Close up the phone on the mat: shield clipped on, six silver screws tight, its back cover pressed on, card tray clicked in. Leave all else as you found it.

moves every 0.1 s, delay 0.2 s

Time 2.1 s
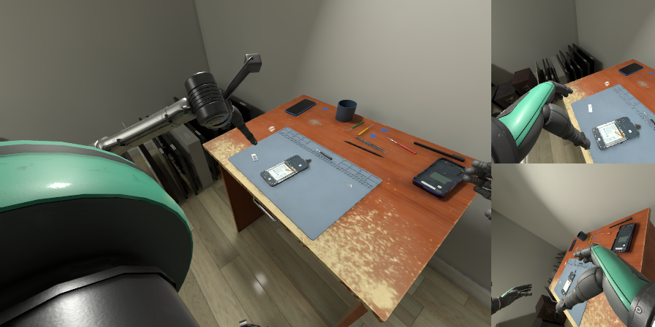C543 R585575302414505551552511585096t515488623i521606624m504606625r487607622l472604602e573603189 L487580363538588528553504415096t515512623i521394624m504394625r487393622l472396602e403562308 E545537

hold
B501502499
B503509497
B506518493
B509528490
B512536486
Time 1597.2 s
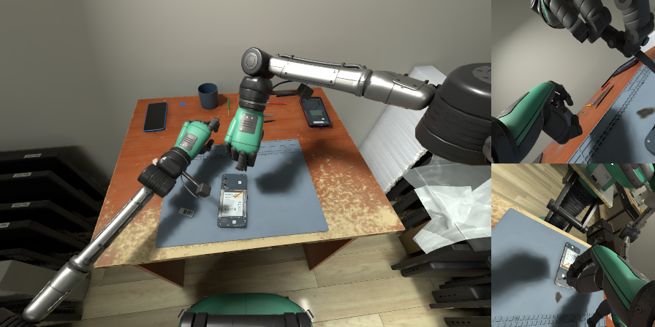C552 R504598327493599508478506403000t513538625i521548622m504554623r491533567l481534562e571535297 L479605357527564572461576448010t517471607i518435608m506457574r490460566l479460560e414592237 E500544

hold
hold
hold
hold
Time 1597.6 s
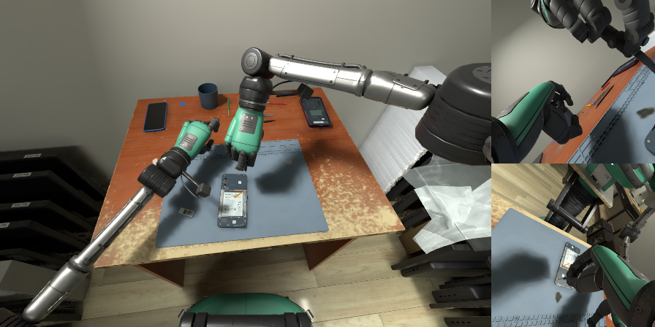C552 R504598327493599508478506403000t513538625i521548622m504554623r491533567l481534562e571535297 L479605357527564572461576448010t517471607i518435608m506457574r490460566l479460560e414592237 E500544

hold
hold
hold
hold
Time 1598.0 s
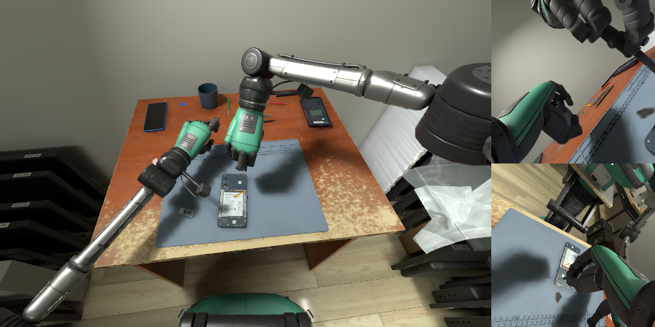C552 R504598327493599508478506403000t513538625i521548622m504554623r491533567l481534562e571535297 L479605357527564572461576448010t517471607i518435608m506457574r490460566l479460560e414592237 E500544

hold
hold
hold
hold
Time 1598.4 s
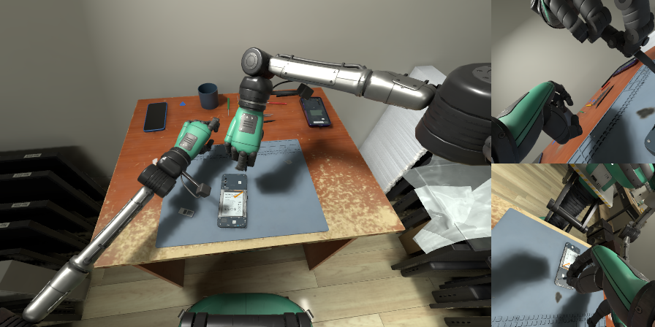C552 R504598327493599508478506403000t513538625i521548622m504554623r491533567l481534562e571535297 L479605357527564572461576448010t517471607i518435608m506457574r490460566l479460560e414592237 E500544

hold
hold
hold
hold
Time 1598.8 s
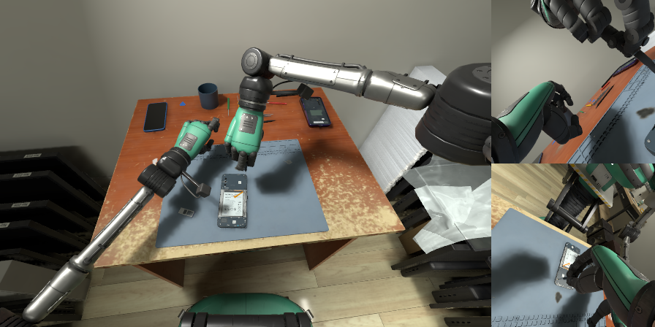C552 R504598327493599508478506403000t513538625i521548622m504554623r491533567l481534562e571535297 L479605357527564572461576448010t517471607i518435608m506457574r490460566l479460560e414592237 E500544

hold
hold
hold
hold
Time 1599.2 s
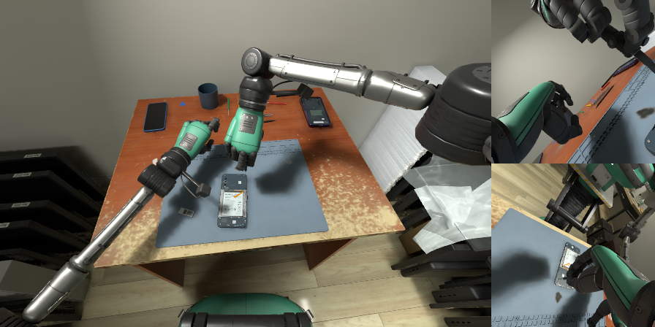C552 R504598327493599508478506403000t513538625i521548622m504554623r491533567l481534562e571535297 L479605357527564572461576448010t517471607i518435608m506457574r490460566l479460560e414592237 E500544

hold
hold
hold
hold
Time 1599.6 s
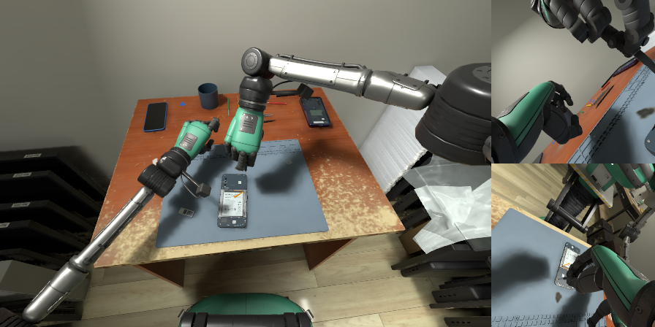C552 R504598327493599508478506403000t513538625i521548622m504554623r491533567l481534562e571535297 L479605357527564572461576448010t517471607i518435608m506457574r490460566l479460560e414592237 E500544

hold
hold
hold
hold
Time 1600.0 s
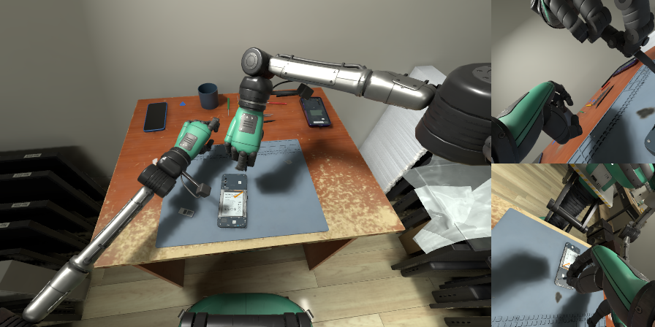C552 R504598327493599508478506403000t513538625i521548622m504554623r491533567l481534562e571535297 L479605357527564572461576448010t517471607i518435608m506457574r490460566l479460560e414592237 E500544

hold
hold
hold
hold
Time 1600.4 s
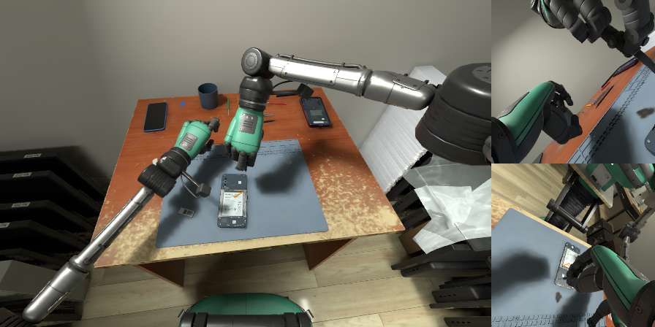C552 R504598327493599508478506403000t513538625i521548622m504554623r491533567l481534562e571535297 L479605357527564572461576448010t517471607i518435608m506457574r490460566l479460560e414592237 E500544

hold
hold
hold
hold
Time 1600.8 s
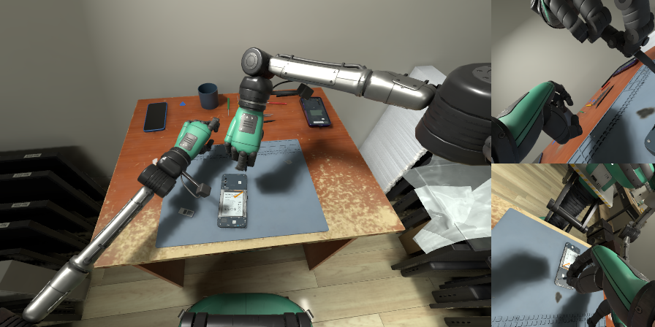C552 R504598327493599508478506403000t513538625i521548622m504554623r491533567l481534562e571535297 L479605357527564572461576448010t517471607i518435608m506457574r490460566l479460560e414592237 E500544

hold
hold
hold
hold
hold
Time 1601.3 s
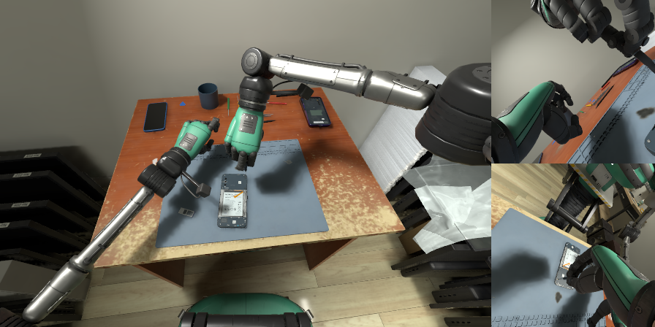C552 R504598327493599508478506403000t513538625i521548622m504554623r491533567l481534562e571535297 L479605357527564572461576448010t517471607i518435608m506457574r490460566l479460560e414592237 E500544

hold
hold
hold
hold
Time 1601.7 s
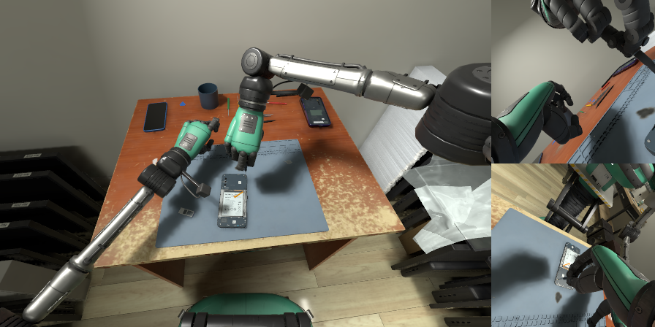C552 R504598327493599508478506403000t513538625i521548622m504554623r491533567l481534562e571535297 L479605357527564572461576448010t517471607i518435608m506457574r490460566l479460560e414592237 E500544

hold
hold
hold
hold
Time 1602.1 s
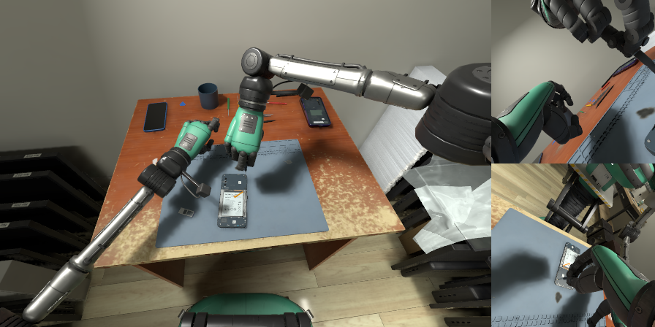C552 R504598327493599508478506403000t513538625i521548622m504554623r491533567l481534562e571535297 L479605357527564572461576448010t517471607i518435608m506457574r490460566l479460560e414592237 E500544

R500500500501502500500
R500500500501503500500
R500500499500503500500
R500500499500503500500
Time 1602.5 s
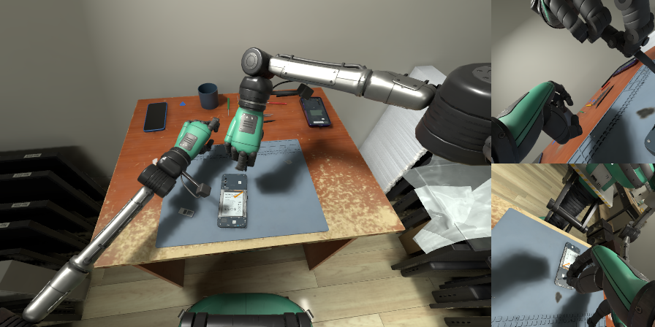C552 R504598327493599509476507403000t513538625i521548622m504554623r491533567l481534562e571535297 L479605357527564572461576448010t517471607i518435608m506457574r490460566l479460560e414592237 E500544

hold
R500500500
R500500500
hold
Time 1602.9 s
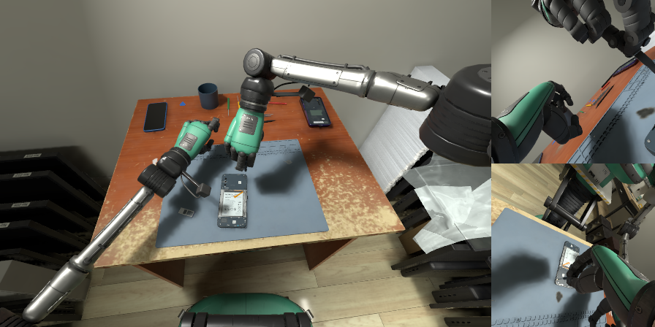C552 R504598327494599509474507404000t513538625i521548622m504554623r491533567l481534562e572535296 L479605357527564572461576448010t517471607i518435608m506457574r490460566l479460560e414592237 E500544

hold
hold
hold
hold
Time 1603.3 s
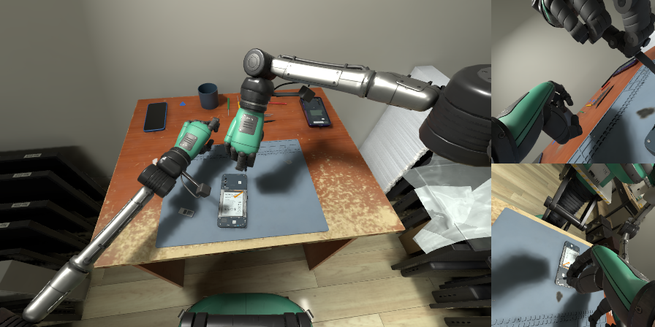C552 R504598327494599509474507404000t513538625i521548622m504554623r491533567l481534562e572535296 L479605357527564572461576448010t517471607i518435608m506457574r490460566l479460560e414592237 E500544

hold
hold
hold
hold
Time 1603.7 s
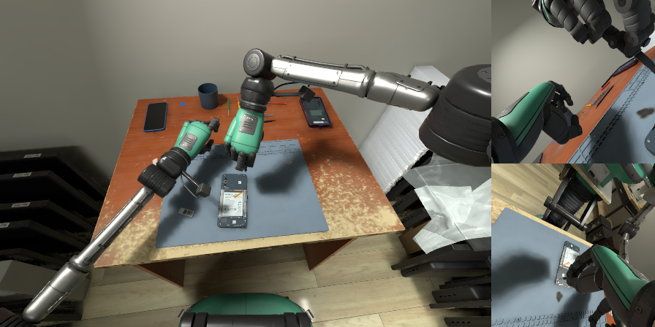C552 R504598327494599509474507404000t513538625i521548622m504554623r491533567l481534562e572535296 L479605357527564572461576448010t517471607i518435608m506457574r490460566l479460560e414592237 E500544

hold
hold
hold
hold
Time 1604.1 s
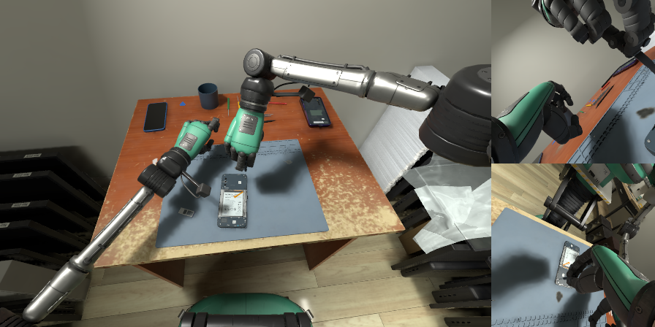C552 R504598327494599509474507404000t513538625i521548622m504554623r491533567l481534562e572535296 L479605357527564572461576448010t517471607i518435608m506457574r490460566l479460560e414592237 E500544

hold
hold
hold
hold
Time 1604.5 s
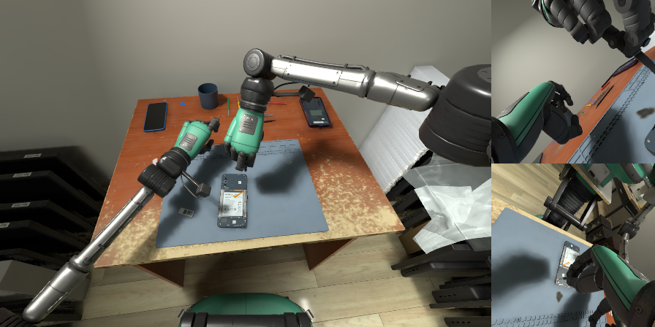C552 R504598327494599509474507404000t513538625i521548622m504554623r491533567l481534562e572535296 L479605357527564572461576448010t517471607i518435608m506457574r490460566l479460560e414592237 E500544

hold
hold
hold
hold
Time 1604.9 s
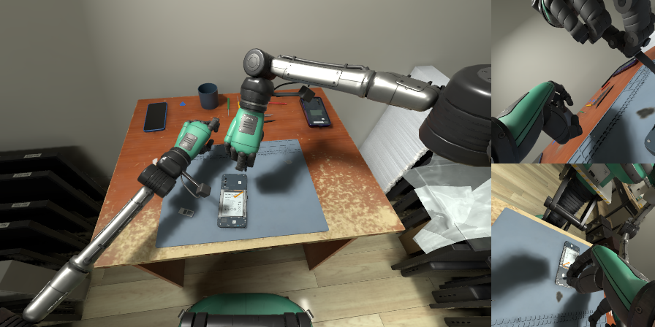C552 R504598327494599509474507404000t513538625i521548622m504554623r491533567l481534562e572535296 L479605357527564572461576448010t517471607i518435608m506457574r490460566l479460560e414592237 E500544

hold
hold
hold
hold
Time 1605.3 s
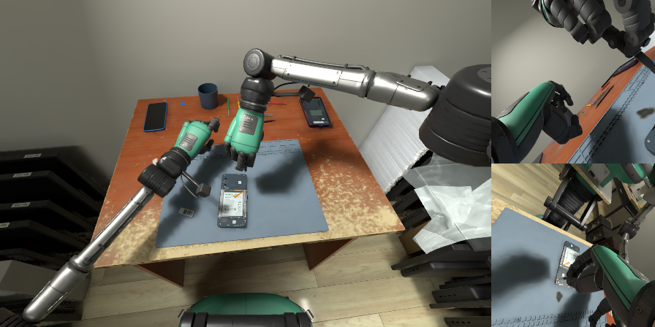C552 R504598327494599509474507404000t513538625i521548622m504554623r491533567l481534562e572535296 L479605357527564572461576448010t517471607i518435608m506457574r490460566l479460560e414592237 E500544

hold
hold
hold
hold
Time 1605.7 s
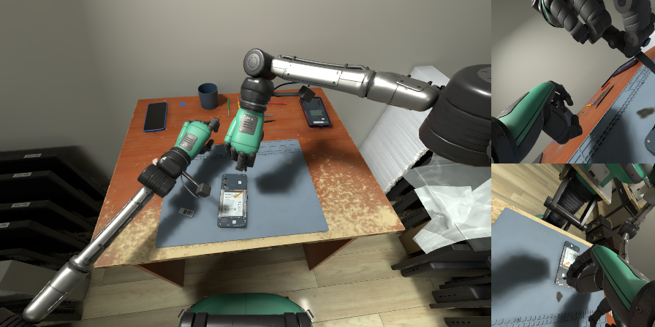C552 R504598327494599509474507404000t513538625i521548622m504554623r491533567l481534562e572535296 L479605357527564572461576448010t517471607i518435608m506457574r490460566l479460560e414592237 E500544

hold
hold
hold
hold
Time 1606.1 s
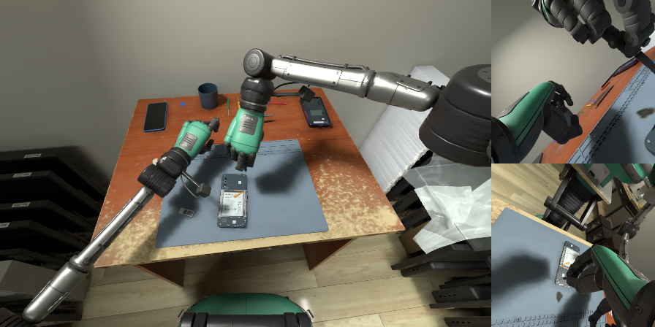C552 R504598327494599509474507404000t513538625i521548622m504554623r491533567l481534562e572535296 L479605357527564572461576448010t517471607i518435608m506457574r490460566l479460560e414592237 E500544

hold
hold
hold
hold
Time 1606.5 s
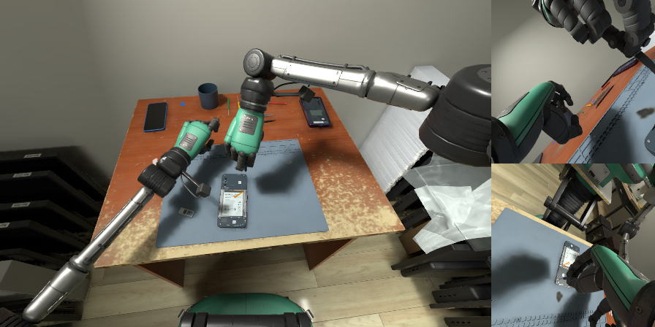C552 R504598327494599509474507404000t513538625i521548622m504554623r491533567l481534562e572535296 L479605357527564572461576448010t517471607i518435608m506457574r490460566l479460560e414592237 E500544

hold
hold
hold
hold
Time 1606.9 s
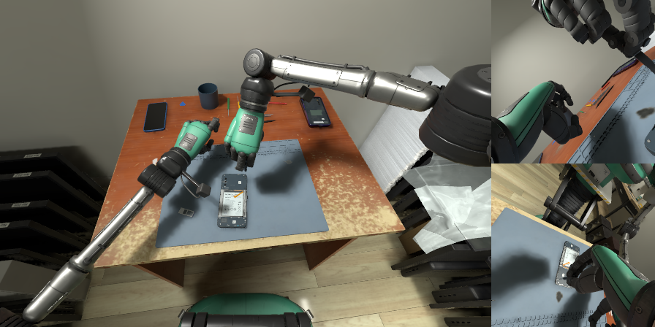C552 R504598327494599509474507404000t513538625i521548622m504554623r491533567l481534562e572535296 L479605357527564572461576448010t517471607i518435608m506457574r490460566l479460560e414592237 E500544

hold
R500499500500501500500
R500499500500503500500
R500499500500503500500
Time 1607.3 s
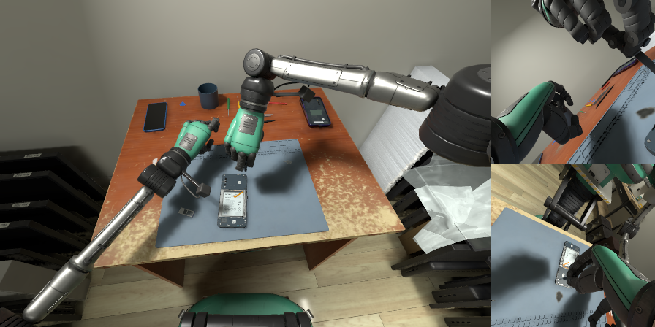C552 R504598327494599509474507404000t513538625i521548622m504554623r491533567l481534562e572535296 L479605357527564572461576448010t517471607i518435608m506457574r490460566l479460560e414592237 E500544

R500500500500503500500
hold
hold
hold
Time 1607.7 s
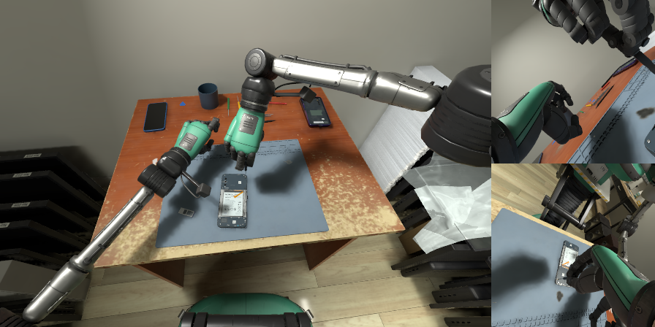C552 R504598327494599509470507405000t513538625i521548622m504554623r491533567l481534562e573535296 L479605357527564572461576448010t517471607i518435608m506457574r490460566l479460560e414592237 E500544

hold
hold
hold
hold
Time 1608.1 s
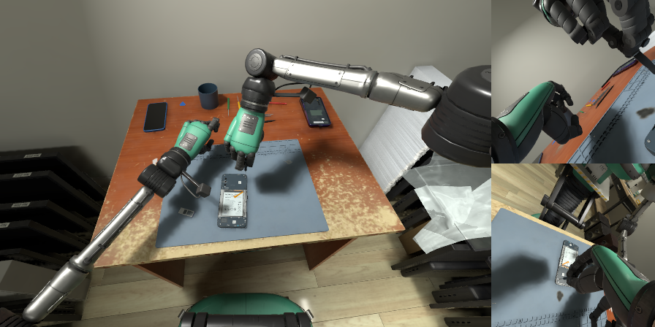C552 R504598327494599509470507405000t513538625i521548622m504554623r491533567l481534562e573535296 L479605357527564572461576448010t517471607i518435608m506457574r490460566l479460560e414592237 E500544

hold
hold
hold
hold
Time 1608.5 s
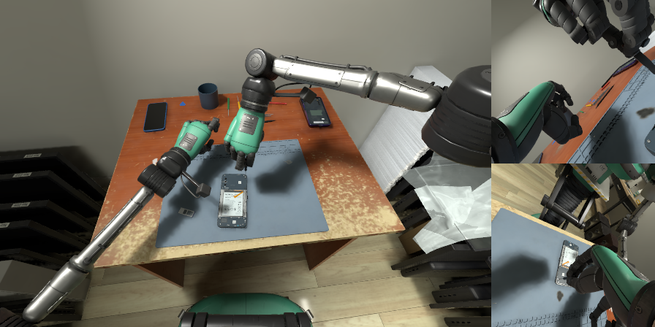C552 R504598327494599509470507405000t513538625i521548622m504554623r491533567l481534562e573535296 L479605357527564572461576448010t517471607i518435608m506457574r490460566l479460560e414592237 E500544

hold
hold
hold
hold
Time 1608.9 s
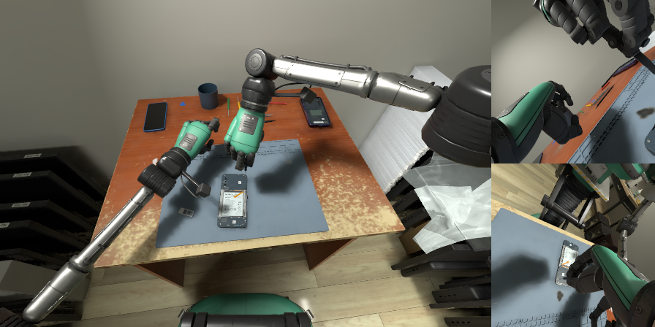C552 R504598327494599509470507405000t513538625i521548622m504554623r491533567l481534562e573535296 L479605357527564572461576448010t517471607i518435608m506457574r490460566l479460560e414592237 E500544

hold
hold
hold
hold
